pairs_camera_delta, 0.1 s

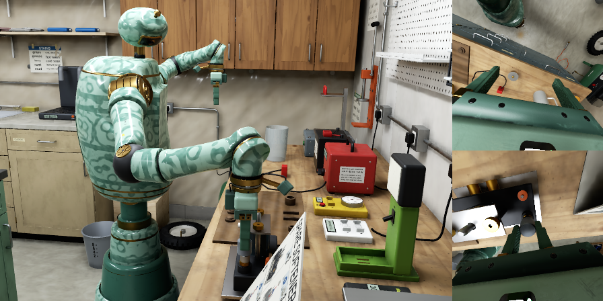R 41 198 931, -1 97 25, -5 25 -97, 31. L -44 -218 1831, -1 97 24, -4 -24 97, 110. Base. Camera 542, 1 -97 -24

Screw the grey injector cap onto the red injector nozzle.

R: position x=+1 y=+11 z=+3 rotation rx=+0.0 ry=+0.0 rz=-0.1 grip=-10 | L: position x=+0 y=+0 z=+0 | base forward=+0 left=+0 turn_left=+0.0
